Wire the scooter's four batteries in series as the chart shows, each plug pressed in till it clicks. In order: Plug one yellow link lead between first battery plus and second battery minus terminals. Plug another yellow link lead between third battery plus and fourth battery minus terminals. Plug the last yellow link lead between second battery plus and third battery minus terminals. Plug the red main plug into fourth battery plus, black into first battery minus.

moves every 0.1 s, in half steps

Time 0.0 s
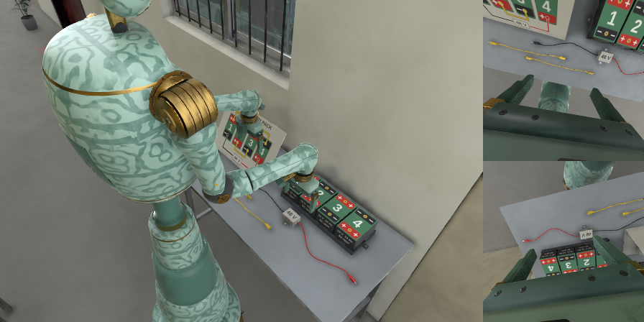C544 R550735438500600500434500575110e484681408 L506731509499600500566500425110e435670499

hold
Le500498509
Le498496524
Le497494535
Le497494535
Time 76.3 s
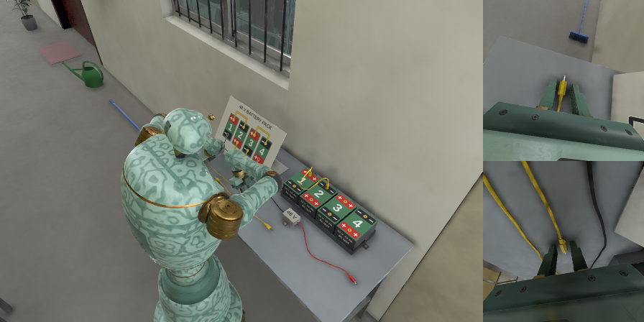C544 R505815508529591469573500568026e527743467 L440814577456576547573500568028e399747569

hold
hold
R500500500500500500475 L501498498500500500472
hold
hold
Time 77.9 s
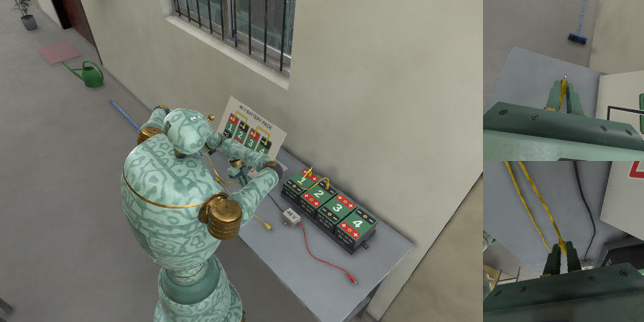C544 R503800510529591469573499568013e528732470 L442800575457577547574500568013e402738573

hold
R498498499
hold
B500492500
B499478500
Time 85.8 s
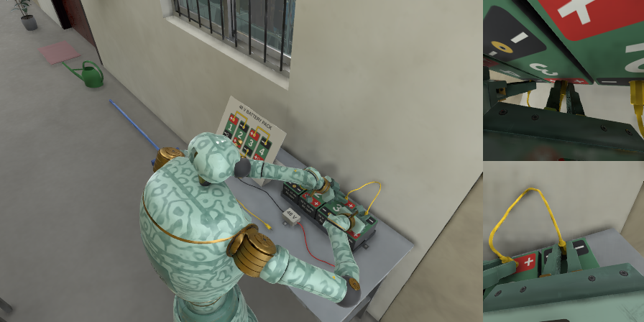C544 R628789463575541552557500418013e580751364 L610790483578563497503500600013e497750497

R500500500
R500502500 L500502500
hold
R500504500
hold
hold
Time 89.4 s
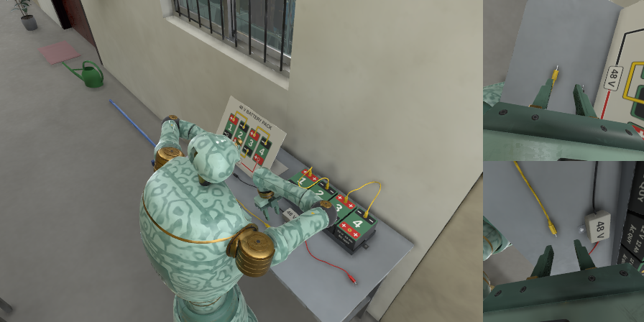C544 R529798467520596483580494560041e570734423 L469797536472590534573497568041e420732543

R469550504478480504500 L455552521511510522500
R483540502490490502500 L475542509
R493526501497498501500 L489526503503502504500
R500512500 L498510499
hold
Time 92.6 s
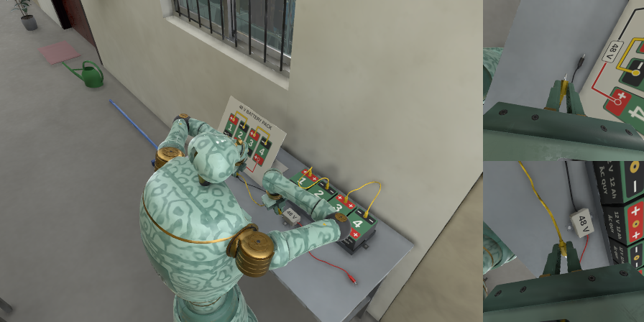C544 R539786466515598509587482545013e578733410 L491787520493597525557483581013e432731545

R566450494537522504500 L618450436490480463500
R568456495538522502500 L621458435490480463500
R571462495539522503500 L623464434489480460500
R575468495538522505500 L625468435490478459500
R577474496540524505500 L627474436490476459500e583528467
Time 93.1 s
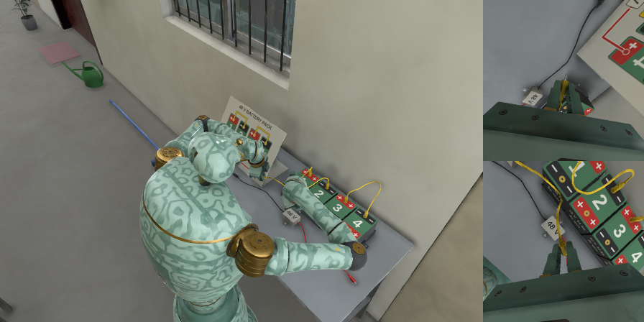C544 R558776465517591539595475519012e586735385 L523777504521596518532475591013e455731541

R579480497543526505500 L629480440489476456500
R581482497546526502500 L628484441489476453500
R580488499548528503500 L626490447488474450500
R574494501550528504500 L618496452486474450500
R566502503550528504500 L604504462488474450500
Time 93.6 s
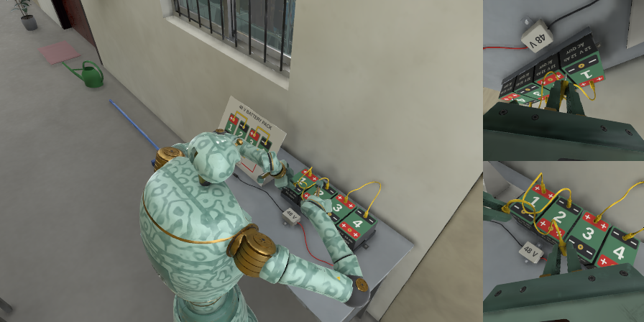C544 R578773465527569567596478484012e583742361 L555775490553583517500479598013e473741530

R558508506550528504500 L587508472489472449500
R550512508552530505500 L571514481489472449500
R541516508550530504500e456566468 L558518488489472449500
R529520509547526505500 L544520494489476453500
R520524506541522504500 L529522497492480460500
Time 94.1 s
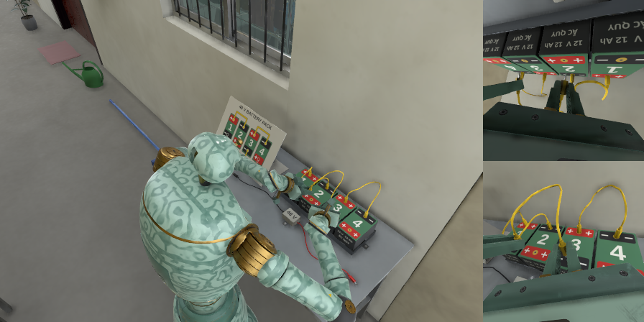C544 R590777467543538582589495455012e573755350 L572779486578557526471496596013e476756520

R511526506527516501500 L515526501495486475500
R504528505513508500500 L508528502499492486500
R503520504 L504518502
hold
hold
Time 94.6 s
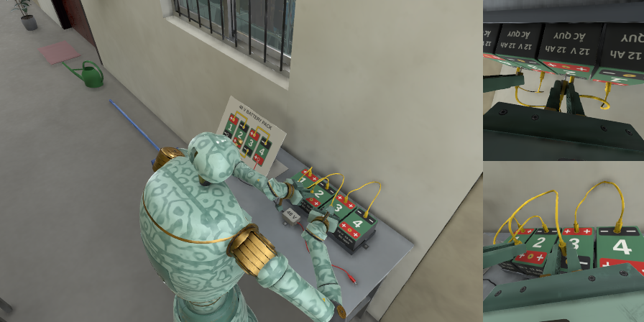C544 R591781468547531583587500450012e567763350 L574783487581550530466500594013e474761517

hold
hold
R500504496 L503506499
R502508492503500499500 L504510497
R501510494 L505510496
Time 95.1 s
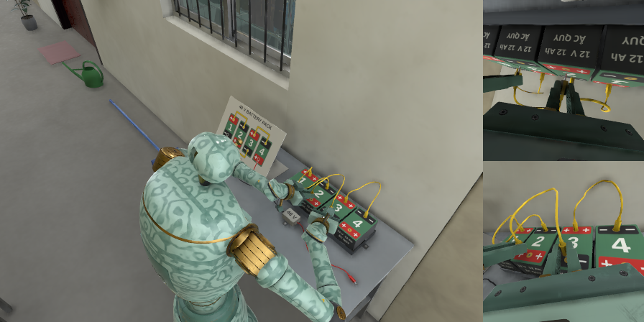C544 R591783467547530583587500450012e567763349 L574785486581550530466500594013e475761516

R501508498 L501508498
R500508500 L498510499
R500510500 L498510499
R498512499 L498512499
R498512499 L500510500
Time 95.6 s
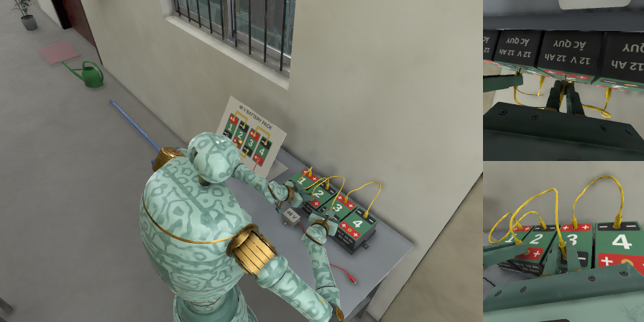C544 R592785467547530583587500450012e566765349 L574787486582549530466500594013e474762516

L500510500
hold
hold
hold
R498506499
R498514499 L498508499
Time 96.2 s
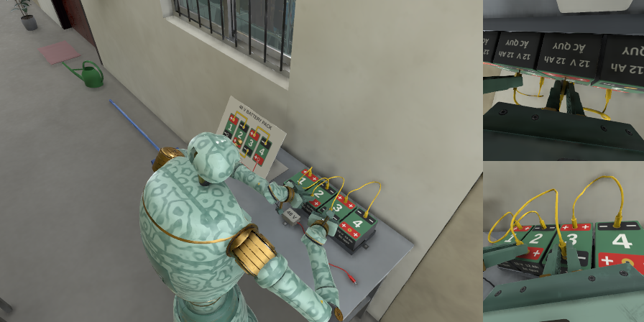C544 R592785467548529583587500450012e565765349 L574788486581550530466500594013e474762515

R498522499 L498516499
R498524499 L499524502
R498528499 L500528500
R499528502 L500528500
R499520502495500504500
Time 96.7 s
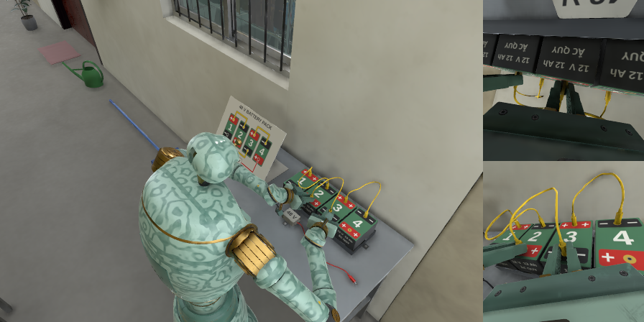C544 R592788466548528583587500450012e564767349 L574790486582548530466500594013e474763515

R500514500 L500514500
R500506500 L500508500
R500502500 L500502500
R497498501 L500498500
R498500499 L499500502
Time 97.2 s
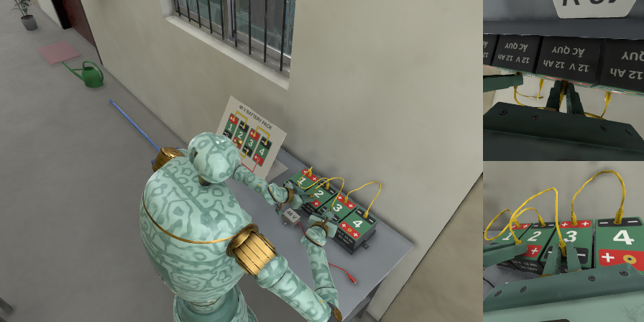C544 R592788467548530583587500450012e565766349 L574790486582550530466500594013e474763515

R498502499 L497504501
hold
hold
hold
R498502499499500502519 L500504500499500502519
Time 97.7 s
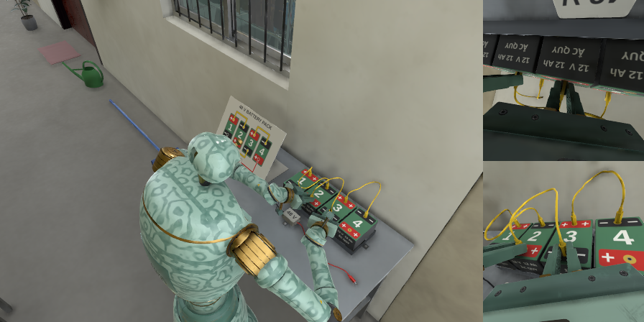C544 R592788467548530583587500450015e565766349 L574790486582549530466500594015e474763515

hold
R500500500
hold
R497496496 L492498498
R492492485 L481492497
R488484471492498498500 L464486499502502505500
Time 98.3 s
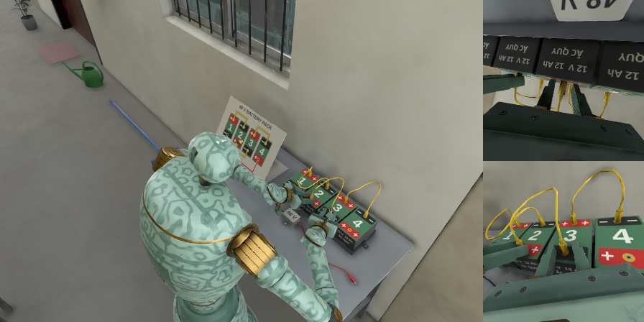C544 R591787465547530583587501450031e565765348 L573790486581550530466500594032e473763516

R487480457479492498500 L446480503504510518500
R490480447464488499500 L433480515507516529500
R494484443453484500500 L429480528510520537500
R500488441446482499503 L422484536512522542503
R505490439444482500500 L418486543511524544500
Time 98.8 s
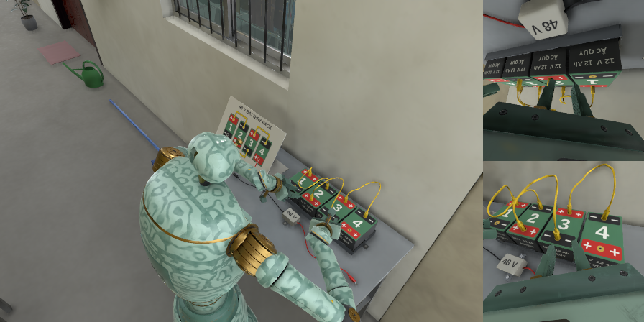C544 R589783454541551576591487460031e574746340 L558785490572565524479489597032e465756527

R509492437444482500500 L415490550511524544500
R511494436445480500500 L413492558511524544500
R514498435445480500500 L408496562511524544500
R516500436444482500500 L407498568511524544500
R518504437444482500503 L408502571511524544500
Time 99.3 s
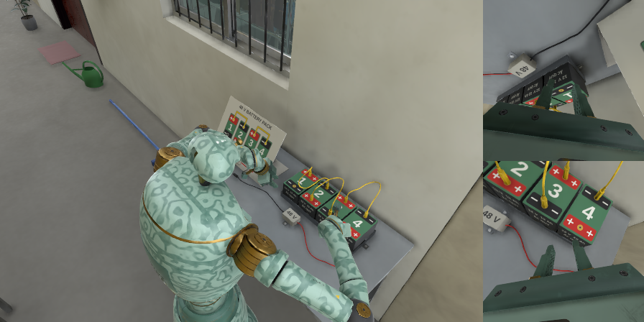C544 R592782436530584545595472489034e578733339 L533783505545588517510476596035e452740540

R521504439444480500500 L409504574511524544503
R523510440444480500500 L409508574510524546500
R522512441444482500500 L411512573511524544500
R523516444444482500500 L416516573511524544500
R524520447444482500500 L418520574512524545500
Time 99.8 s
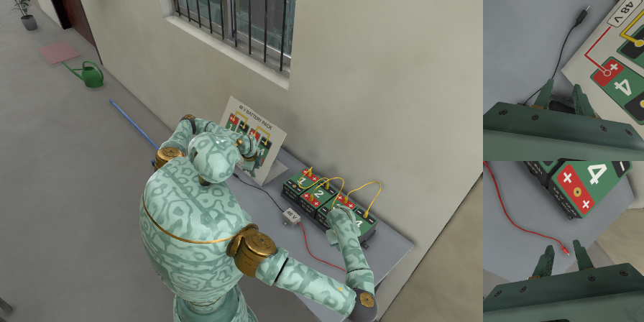C544 R598785420527596505594473519037e581730345 L510786524513597519540477589038e438731544

R524526450444482500500 L422522570512522545500
R523528456445482498500 L430526563511522544500
R522532459445482498503 L438530558511524544503
R519536465445482498500 L444536554512524545500
R516542470449482498500 L453542545512522542500
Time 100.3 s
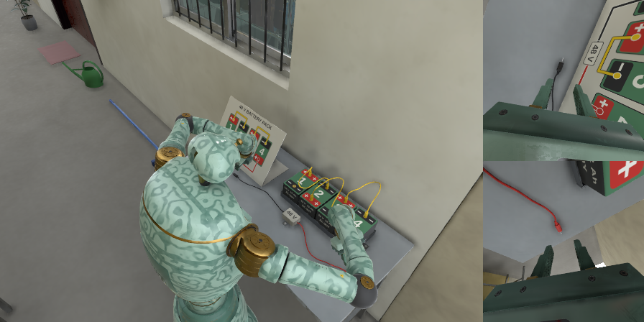C544 R603792410529590467589486543040e585733357 L494792538484595528563488577041e436730545

R513550475454484498500 L462550537510520537500
R509552482464488499500 L473552526508516527500
R505544491 L484544514
R500530496 L492528507503502504500
R499512497501498498500 L497512501
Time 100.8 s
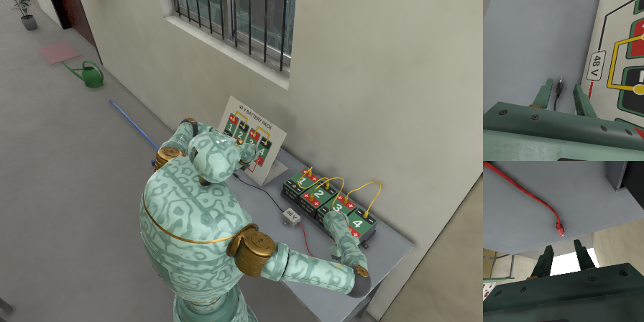C544 R606804405534577446584500554040e585739366 L486805546466587537574500567041e439736543

hold
R500500500500500500500
hold
hold
hold
R502506496 L499506497
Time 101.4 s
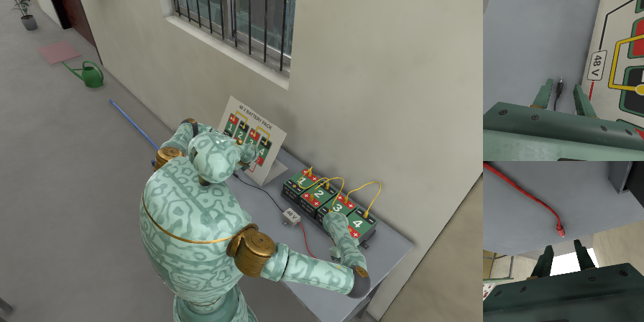C544 R606805405535577446584500554040e585740366 L486805546466587537574500567041e439736543

R505514491500498500490 L498516495500500500490
R505530491 L499534493
R501542494500498500494 L498544495500498500491
R501538498 L499540497
R500526500501500498500 L500526500
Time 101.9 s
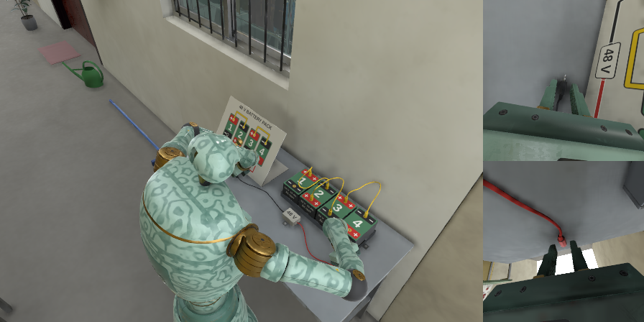C544 R607813404535577446584500555026e583744366 L486813544466586537573500568026e440741542

R498514499 L498512499
R498504499
hold
R500500500500500500474 L500500500500500500474
hold
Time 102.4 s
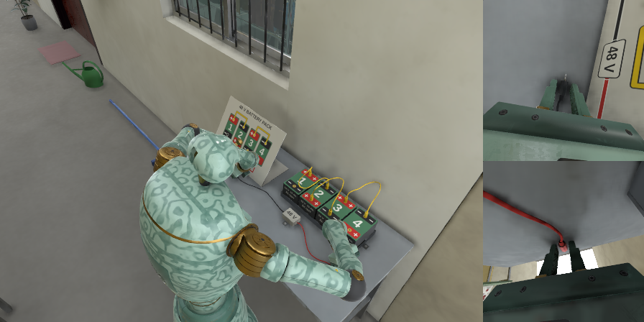C544 R607814404535577446584500555013e582745366 L486815544466587537573500568025e440742541

hold
hold
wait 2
R497486501 L501488498
R497470505 L506472494499500497500
R494446511506504501500 L514444487497498494500
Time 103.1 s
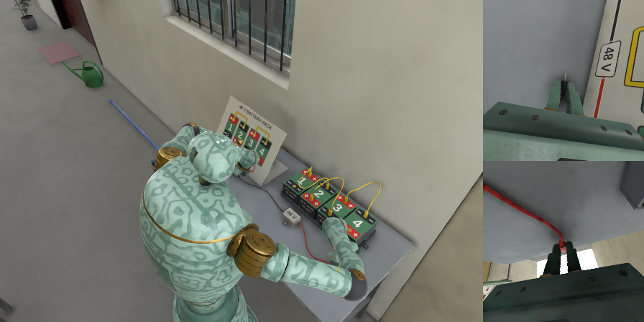C544 R606810405535577447584499555012e583744366 L487811544467587536573499568012e440740542

R491426518515508501500 L523422478493494487500
R490410527529514502500 L542410463486490475500
R487406536539520503500 L559406452482486466500
R487410545547524505500 L576410443479484459500
R487422550549524506500 L586422437477484458500
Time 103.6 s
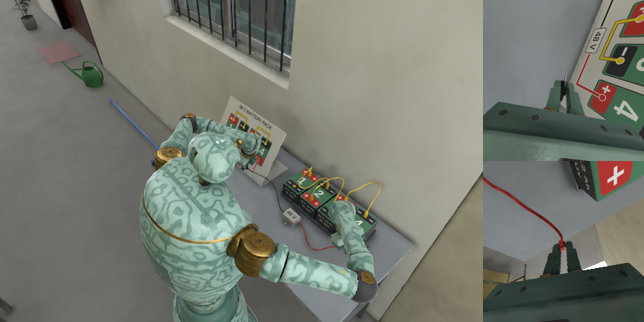C544 R603788414527591469591486539012e586732359 L502789533489597521564490576012e439730545

R492434554550524504500 L595434432476484456500
R493444555550524504500 L596442433478482457500
R495454556550524504500 L598454434476482456500
R498462555550524504500 L599464437476484456500
R500474555550524504500 L595474444477484454500
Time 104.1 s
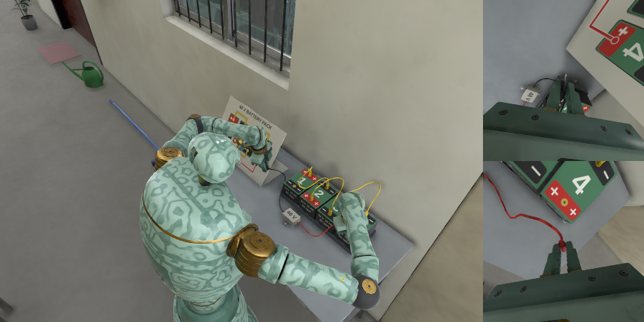C544 R602776428521598506597479510012e585729354 L527776516525597503546486587013e447731543

R503480554550524504500 L592480451479482455500
R505490550550522504500 L583488458479482455500
R508496545551524502500 L578496464477484454500
R511502540551524502500 L569504473478484452500
R510508537551524502500 L560508480478482452500
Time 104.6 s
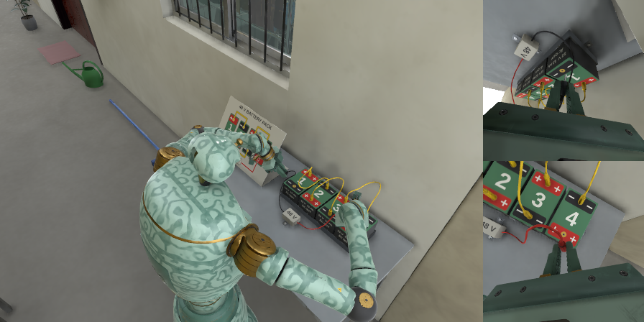C544 R604774440523588542597484480012e581732346 L547775507560579492527489596013e449743539

R511514531551522502500 L550514488479482455500
R511518526551522502500 L542518493479484455500
R512520520546522502500 L530520498481484458500
R510522515539518503500 L520524501485486465500e467568464
R506526510524512501500 L512526502490492476500e476550469
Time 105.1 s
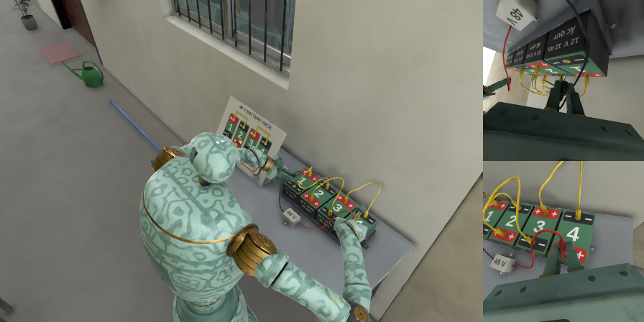C544 R607779446531567568591499459012e576737338 L556781506584553491511499599013e442760532

R504526505512506499500 L508526502495496488500
R502516501 L504516502
L498508499
hold
hold
R500500500
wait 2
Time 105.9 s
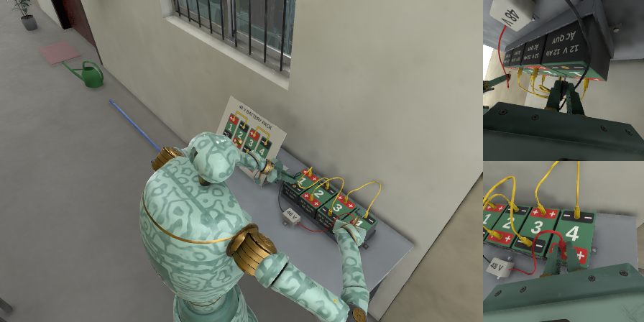C544 R607782446532565569591500458012e575740338 L556783506586550491510500599013e440764529

hold
R503504499502500501500 L504504497
R505510498504500500500 L506510494
R503514499 L506512494
R501512498 L502508496
R498510499 L499508497
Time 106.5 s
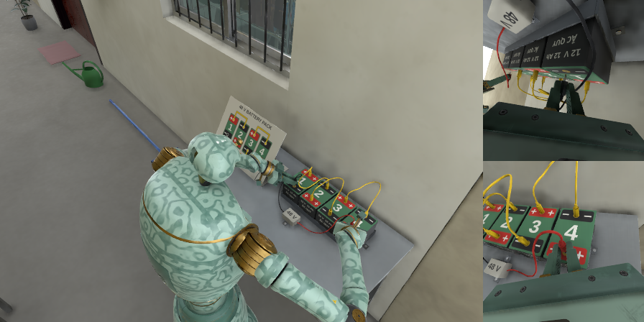C544 R608785446532563570591501458012e575741337 L557785505586550491510500599013e441765528

R498510499 L498510499
R500512500 L500512500
R500512500 L500512500
L500510500498500499500
hold
